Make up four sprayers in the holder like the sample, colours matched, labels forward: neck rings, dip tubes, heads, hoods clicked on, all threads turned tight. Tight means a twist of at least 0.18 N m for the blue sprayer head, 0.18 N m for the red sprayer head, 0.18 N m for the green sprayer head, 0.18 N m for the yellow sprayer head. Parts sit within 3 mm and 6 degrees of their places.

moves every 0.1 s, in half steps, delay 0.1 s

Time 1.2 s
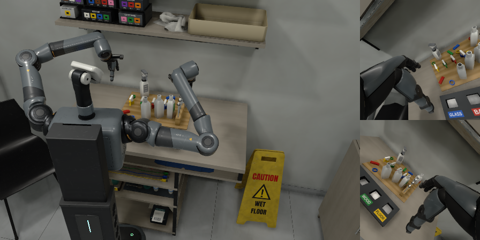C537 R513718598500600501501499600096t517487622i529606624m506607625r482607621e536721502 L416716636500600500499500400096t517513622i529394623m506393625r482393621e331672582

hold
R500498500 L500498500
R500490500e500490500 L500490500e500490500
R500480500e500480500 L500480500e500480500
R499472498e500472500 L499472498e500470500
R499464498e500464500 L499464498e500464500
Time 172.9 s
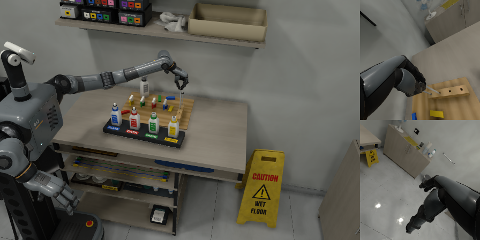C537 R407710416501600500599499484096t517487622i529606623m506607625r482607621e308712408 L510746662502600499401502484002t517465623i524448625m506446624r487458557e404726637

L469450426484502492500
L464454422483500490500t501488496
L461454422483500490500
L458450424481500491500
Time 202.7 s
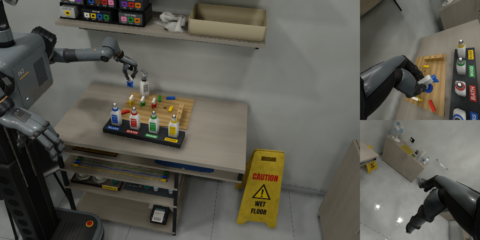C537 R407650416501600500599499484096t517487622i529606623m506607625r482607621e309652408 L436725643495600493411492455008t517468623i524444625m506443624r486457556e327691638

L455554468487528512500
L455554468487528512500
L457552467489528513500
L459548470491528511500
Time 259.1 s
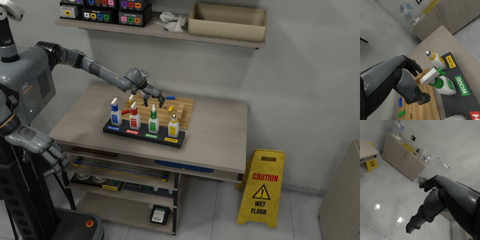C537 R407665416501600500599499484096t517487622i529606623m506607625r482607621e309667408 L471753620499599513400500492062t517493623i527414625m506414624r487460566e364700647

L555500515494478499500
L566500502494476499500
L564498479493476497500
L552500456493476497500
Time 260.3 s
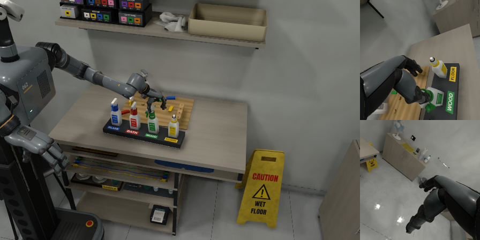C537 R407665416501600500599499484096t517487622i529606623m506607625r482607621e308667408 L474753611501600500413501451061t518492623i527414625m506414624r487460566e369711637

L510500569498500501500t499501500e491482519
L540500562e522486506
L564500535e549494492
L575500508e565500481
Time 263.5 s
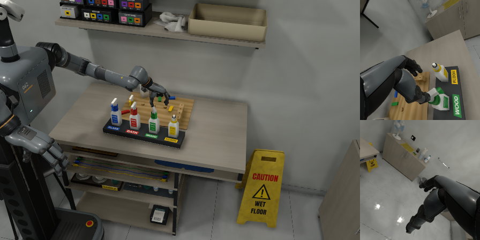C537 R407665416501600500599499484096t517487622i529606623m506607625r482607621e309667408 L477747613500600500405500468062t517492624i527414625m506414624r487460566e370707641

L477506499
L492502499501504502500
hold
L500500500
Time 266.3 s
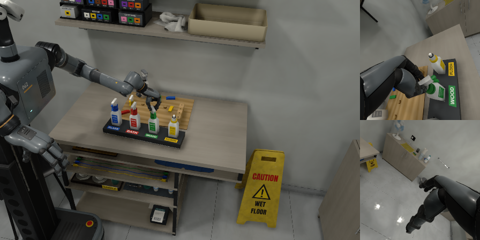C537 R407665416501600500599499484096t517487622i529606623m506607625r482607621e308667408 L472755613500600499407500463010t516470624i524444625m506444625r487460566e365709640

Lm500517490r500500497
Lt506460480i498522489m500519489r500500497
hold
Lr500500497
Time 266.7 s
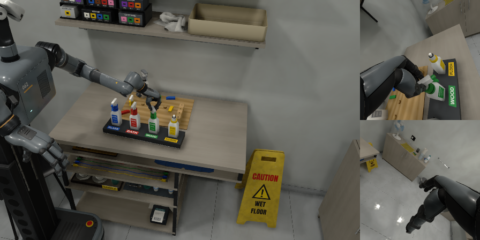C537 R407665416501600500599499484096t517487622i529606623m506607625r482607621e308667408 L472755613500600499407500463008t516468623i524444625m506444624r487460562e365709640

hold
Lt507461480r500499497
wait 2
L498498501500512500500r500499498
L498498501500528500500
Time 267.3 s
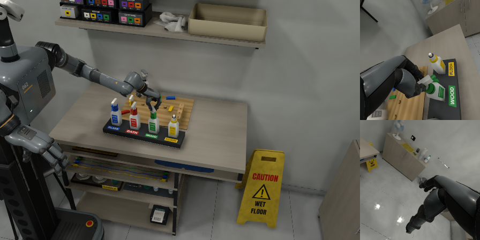C537 R407665416501600500599499484096t517487622i529606623m506607625r482607621e308667408 L472755613500600499407500463007t516468623i524444625m506444624r487459558e365709640

L498498501500536500500
L500498500500538500500
L500500500500538500500
L500500500500538500500
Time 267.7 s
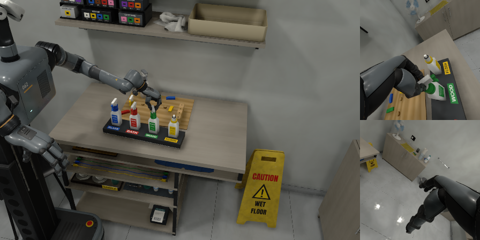C537 R407665417501600500599499484096t517487622i529606623m506607625r482607621e308667408 L472755613500600500401500489007t517468623i524444625m506444624r486458556e363703645

L500498500500538500500
L500498500500538500500i498524489m500517490r500499500
L500498500500538500500
L499498498500538500500
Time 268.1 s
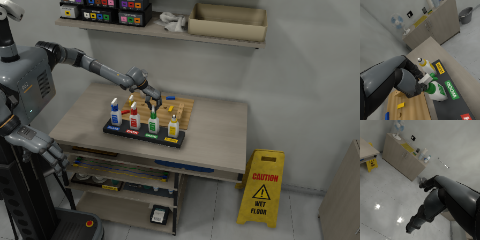C537 R407665416501600500599499484096t517487622i529606623m506607625r482607621e308667408 L472755613500600500401500514007t519468623i524443625m506446624r486458556e364697648

L499498498500538500500t502462481i498526488m500515491
L500498500500540500500
L499498498500540500500
L497498500501540502500t500462480i498527487m500513492
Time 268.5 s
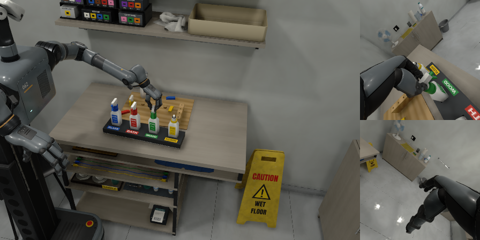C537 R407665417501600500599499484096t517487622i529606623m506607625r482607621e309667408 L472755613500600500409500540007t521468623i525441626m506447623r486457556e367689652

L499498498501540502500
L499498498500540500500t497461481m500510494
L497498500500528500500i498526488
hold
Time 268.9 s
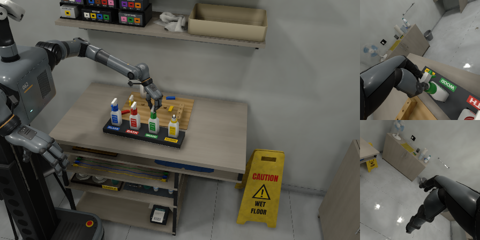C537 R407665417501600500599499484096t517487622i529606623m506607625r482607621e308667408 L472755613500600500423501564006t524468623i525441626m506450622r486457556e371685652

Lt494461480m500508495
hold
hold
L499500498501516502500
L497500500501530502500t493461480m500507496
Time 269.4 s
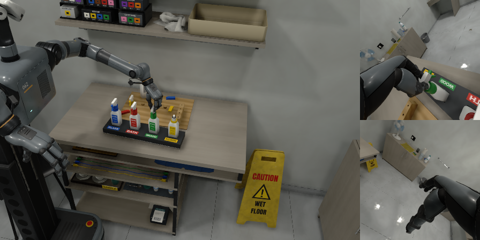C537 R407665416501600500599499484096t517487622i529606623m506607625r482607621e308667408 L472755613500600500426501567006t524468623i525440626m506450622r486457556e371685652

L497500500501538502500
L497500500501540502500t491462480
L499500498501530502500
hold
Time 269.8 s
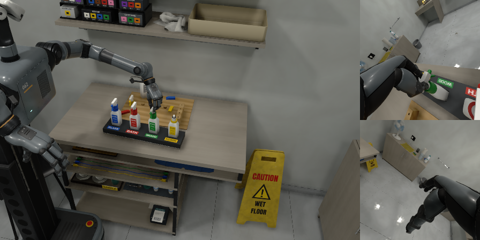C537 R407665416501600500599499484096t517487622i529606623m506607625r482607621e308667408 L472755613500600500444500583006t525467623i525439626m506451622r486457556e376687650

Lt489461479m500505497
hold
L497500500t491466484i498524490m500504498
L497500500500494500500t495485495i499511497m500502499
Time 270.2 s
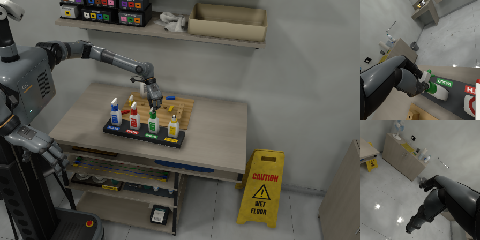C537 R407665416501600500599499484096t517487622i529606623m506607625r482607621e308667408 L472755613500600500445500583006t525467623i525439626m506451622r486457556e376687650

L497500500500478500500t500501500i500499500m500499500
L497498500500468503500t500501500
L499500498498464501500t500502500i500498500m500499500
L502500499500464500500t500502500i500498500m500499500
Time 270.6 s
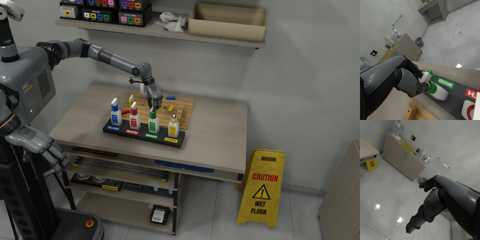C537 R407665416501600500599499484096t517487622i529606623m506607625r482607621e308667408 L471755613500600500433500574010t525469624i525438626m506449623r486457556e373685652

L502496499500464500500t499503500i500495500m500495500
L499480498499474498500t495508500i501492499m500484501r500501504
L499458498499486496500t493513499i501489498m500478501r500501505
L497462500497486490500t494509500m500483502r500501505
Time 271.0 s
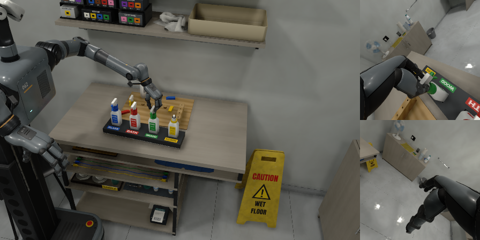C537 R407665416501600500599499484096t517487622i529606623m506607625r482607621e308667408 L471753612500600499417500555019t524473624i525433626m506443623r486457557e369683653

L494478499494478485500t496503500r500501505
L482478503494470485500i500499500r500501505
L470466509497466490500r500501504
L456448524500464500500
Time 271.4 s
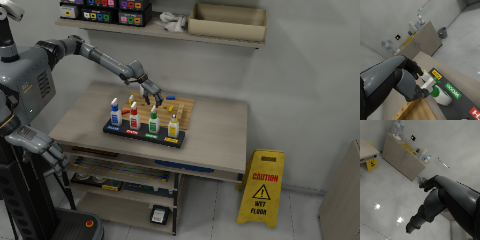C537 R407665416501600500599499484096t517487622i529606623m506607625r482607621e308667408 L470747612509600497409510541039t518481624i526425624m506426625r487459564e362683655

L448436540501466509500r500501501
L451448562500476514500
L462470584502490516500
L477500598502504513500
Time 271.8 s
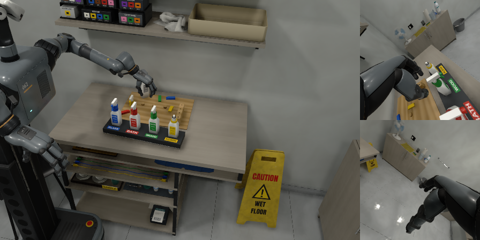C537 R407665416501600500599499484096t517487622i529606623m506607625r482607621e309667408 L459734623505600499402505518038t517481624i526426625m506426625r487460566e347677657

L493526603500514507500
L503542601500520503500
L509548595501524502500
L508546576500522500500
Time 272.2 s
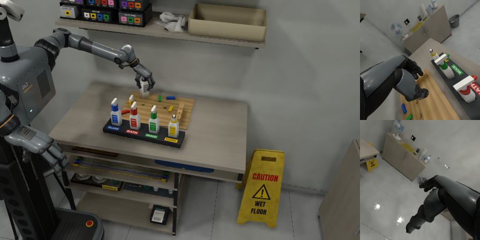C537 R407665416501600500599499484096t517487622i529606623m506607625r482607621e308667408 L457739642500600499404500527038t517481624i526426625m506426625r487460566e347674657

L506536553502516499500
L504522529502508499500
hold
hold
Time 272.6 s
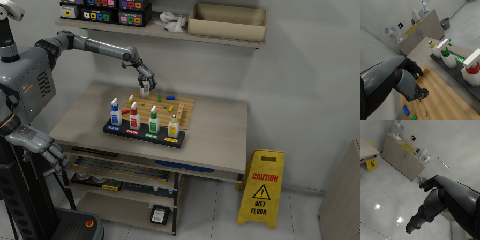C537 R407665417501600500599499484096t517487622i529606623m506607625r482607621e308667408 L459747655500600499408501538038t517481624i526426625m506426625r487460566e351677657

hold
hold
Le497522495
Le495546489
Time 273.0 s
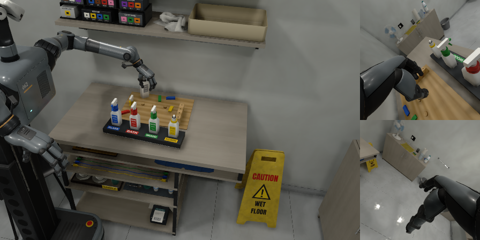C537 R407665416501600500599499484096t517487622i529606623m506607625r482607621e308667408 L459747655501600500408501538038t517481624i526426625m506426625r487460566e351677657

Le493560483
Le496564478
L499502498e499564474
Le500546480
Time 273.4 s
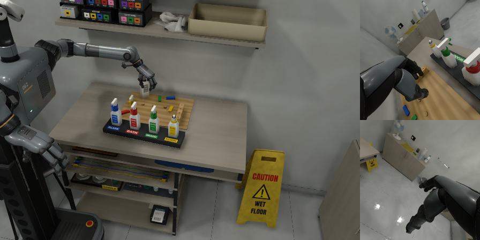C537 R407664417501600500599499484096t517487622i529606623m506607625r482607621e309667408 L459747655501600500408501538038t517481624i526426625m506426625r487460566e350689653

hold
hold
hold
R500506500 L498506501
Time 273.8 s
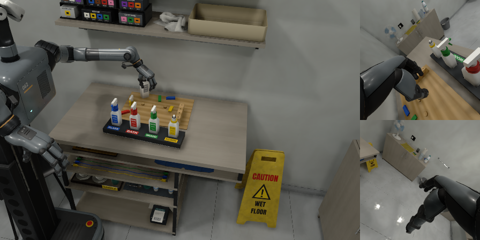C537 R407665416501600500599499484096t517487622i529606623m506607625r482607621e309667408 L459747655501600500408501538038t517481624i526426625m506426625r487460566e350695651

R500520500e500518500 L498518501e502520499
R500536500e500536500 L500536500e502536499
R500548500e498546501 L500548500e502544499
R500548500e497544502 L502546499e502542499
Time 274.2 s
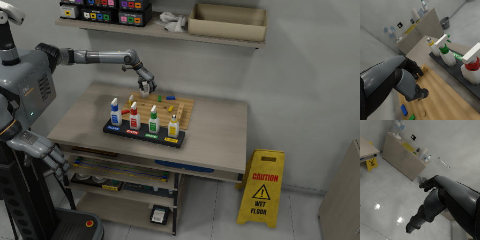C537 R407672416501600500599499484096t517487622i529606623m506607625r482607621e308674408 L458754655501600500408501538038t517481624i526426625m506426625r487460566e350701650

R500542500e498540501 L500542500e502540499
R500536500e500536500 L500536500e501536502
R499528498e503532498 L499528498e500534503
Re505522497 L499514498e500524503
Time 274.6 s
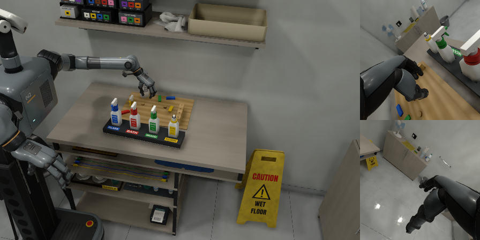C537 R407679416501600500599499484096t517487622i529606623m506607625r482607621e308680408 L459761655501600500408501538038t517481624i526426625m506426625r487460566e350707650

hold
hold
hold
hold
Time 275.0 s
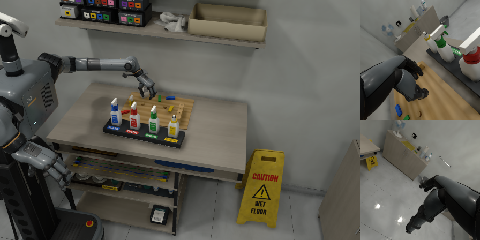C537 R407680416501600500599499484096t517487622i529606623m506607625r482607621e309683408 L458762655501600500408501538038t517481624i526426625m506426625r487460566e350710651

L487510519500498500500
L470522541500494500500
L454536560498492501500
L447540570500490500500
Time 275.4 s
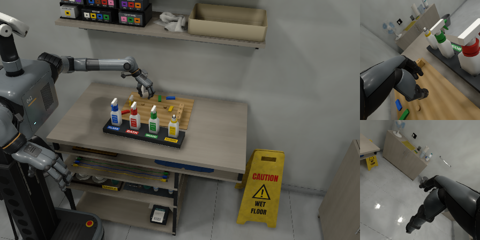C537 R407680416501600500599499484096t517487622i529606623m506607625r482607621e309683408 L454765660501600500407501536038t517481624i526426625m506426625r487460566e348710650

L443544575501488502500
L443544578501488502500
L444542577500488500500
L442544576500488500500
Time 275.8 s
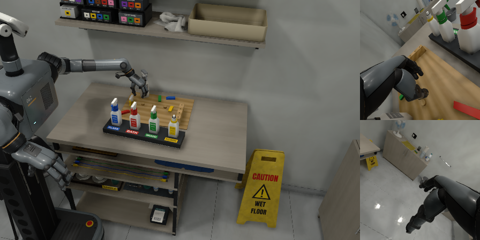C537 R407680416501600500599499484096t517487622i529606623m506607625r482607621e309683408 L441776678500600500404500527038t517481624i526426625m506426625r487460566e341713648

L443542575500488500500
L446542573501488502500
L459532556501492502500
L470524541501494502500
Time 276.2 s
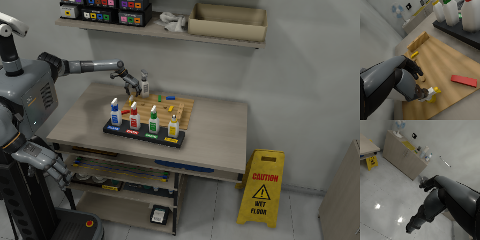C537 R407680416501600500599499484096t517487622i529606623m506607625r482607621e309683408 L431784692500600500402500519038t517481624i526426625m506426625r487460566e340714647

L485512520
L495504506
R500500500
hold
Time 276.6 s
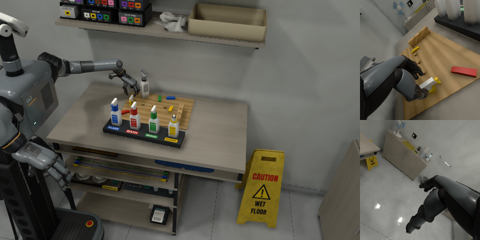C537 R407680416501600500599499484096t517487622i529606623m506607625r482607621e309683408 L428786696499600500402500517038t517481624i526426625m506426625r487460566e341715647

Lt499497500i500503500m500503500
L500504500t499495500i500505500m500505500
L500510500t500495500m500505500
L500518500t500495500i500505500m500505500
L500522500500500497500t500495500i500505500m500505500
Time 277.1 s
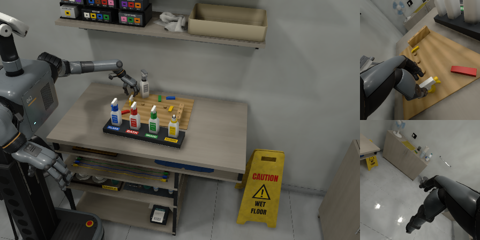C537 R407680416501600500599499484096t517487622i529606623m506607625r482607621e309683408 L428787696499600500402499517029t517476624i526430625m506431625r487460566e342716647

L500522500t500496500i500505500m500505500
L500520500t500496500i500505500m500505500
L501512502t500495500i500505500m500505500
L501506502t500495500i500505500m500505500
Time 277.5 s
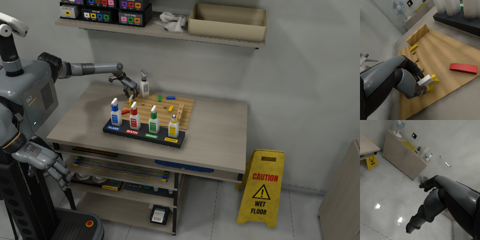C537 R407680416501600500599499484096t517487622i529606623m506607625r482607621e309683408 L428792696501600500402501518018t517471624i525436625m506437625r487460566e343718646

L500502500t500495500i499505500m500505500
Lt500495500i499505500m500506500
Lt500495499i500502499m500502499
Lt502485495i500506497m500506496r500500498
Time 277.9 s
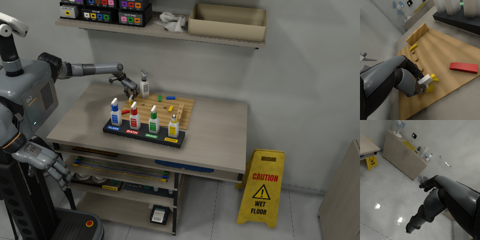C537 R407680416501600500599499484096t517487622i529606623m506607625r482607621e309683408 L428792696501600500402501518011t517468624i525440625m506441625r487460566e343718646

Lt503476490i499511495m500510494r500500497
Lt503474489i499513495m500512494
Li499514495m500512494r500500497
Lr500500497
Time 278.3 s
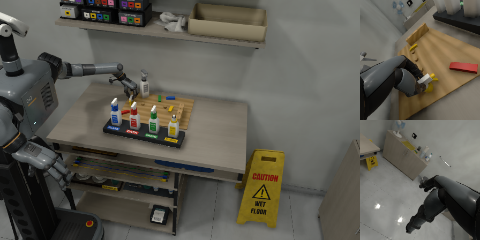C537 R407680417501600500599499484096t517487622i529606623m506607625r482607621e309683408 L428792696501600500402501517008t517465623i525440624m506441624r487460564e343718646

hold
Lr500500497
hold
hold
L502474499r500499498
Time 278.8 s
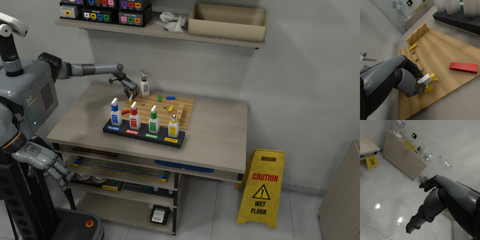C537 R407680416501600500599499484096t517487622i529606623m506607625r482607621e309683408 L428792696501600500402501517008t517465623i525440624m506441624r487460560e343718646

L509448491498498501500
L528440467497498502500
L549446441496498501500r500499499e490480510
L562454429494496502500
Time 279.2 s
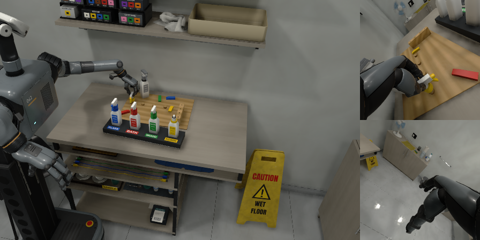C537 R407680417501600500599499484096t517487622i529606623m506607625r482607621e309683408 L432782692500600499401500516008t517465623i525440625m506441624r487459558e340714647

L567462425494496502500
L568466424494496502500r500499499
L568466424491496501500
L568464424491496501500
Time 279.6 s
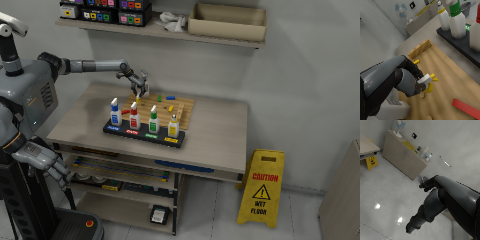C537 R407680416501600500599499484096t517487622i529606623m506607625r482607621e309682408 L444775677498600495401499514008t517465623i525440625m506441624r487458557e342713648

L567462425493496500500
L567460425493496500500
L568458427493496500500
L566458428494496502500
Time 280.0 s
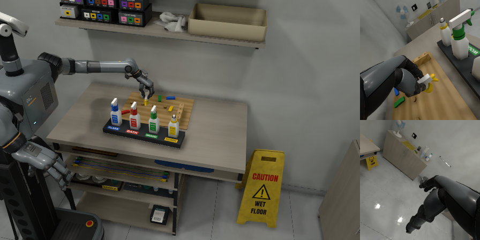C537 R407680416501600500599499484096t517487622i529606623m506607625r482607621e309682408 L461766659498599489401499510008t517465623i525440625m506441624r486457556e353713649

L565458426494496502500
L565458426493496500500
L564460425493496500500
L564462425493496500500
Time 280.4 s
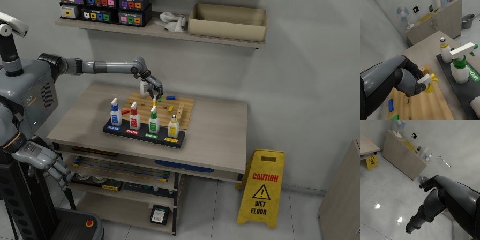C537 R407680416501600500599499484096t517487622i529606623m506607625r482607621e309682408 L475757643497599484400498507008t517465623i525440625m506441624r486457556e365713648

L563464423493496500500
L563468420491496501500
L563470420493496500500
L562474419493496500500
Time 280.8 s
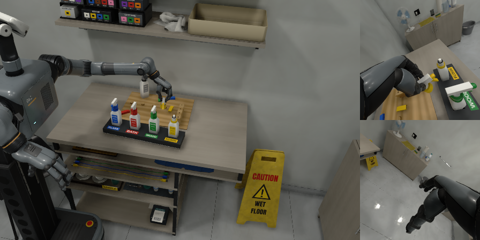C537 R407680416501600500599499484096t517487622i529606623m506607625r482607621e309682408 L487751628496598479400497505008t517465623i525440625m506441624r486457556e375713645

L557478422493496500500
L546484437493496500500
L533492454
L517498476
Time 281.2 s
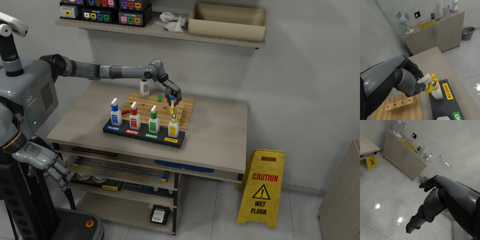C537 R407680416501600500599499484096t517487622i529606623m506607625r482607621e309682408 L500746611496596474400496502008t517465623i525440625m506441624r486457556e390714637

hold
hold
hold
hold
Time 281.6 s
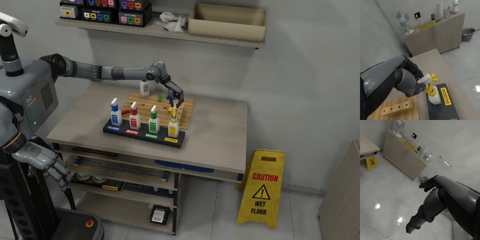C537 R407680416501600500599499484096t517487622i529606623m506607625r482607621e309682408 L501746608496596473400496502008t517465623i525440625m506441624r486457556e391714637

hold
L500502500
L500506500
L501510502
L501512502497500500500
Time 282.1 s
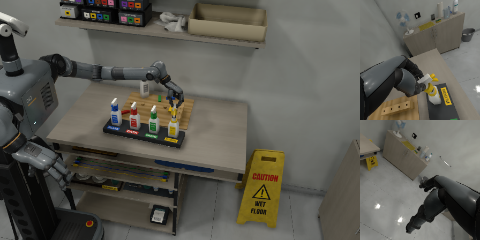C537 R407680416501600500599499484096t517487622i529606623m506607625r482607621e309682408 L501747609496596473400497502008t517465623i525440625m506441624r486457556e391715636

L501512502
L501512502
L500512500
L499510498
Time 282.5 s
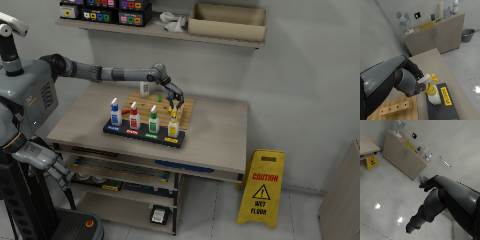C537 R407680416501600500599499484096t517487622i529606623m506607625r482607621e309682408 L501749609496596472400497502008t517465623i525440625m506441624r486457556e391716636

L499508498
L499506496
L498506494
L497504490506500498500
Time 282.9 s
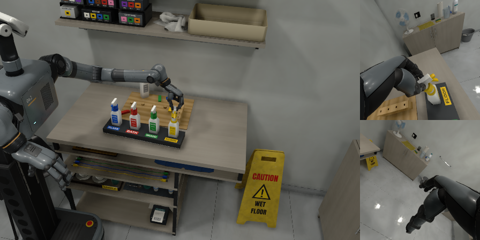C537 R407680416501600500599499484096t517487622i529606623m506607625r482607621e309682408 L501751608497596472400497502008t517465623i525440625m506441624r486457556e390716636

L498502487513500498500
L497500485518500497500
L498502487521500495500
L498504487524500495500
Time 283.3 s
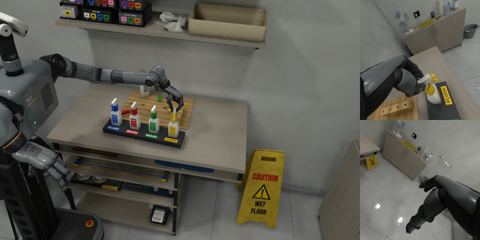C537 R407680416501600500599499484096t517487622i529606623m506607625r482607621e309682408 L501752606499598482400499501008t517465623i525440625m506441624r486457556e390717635

L497506490522500496500
L499506491518500497500
L499508496510500497500
L500508500
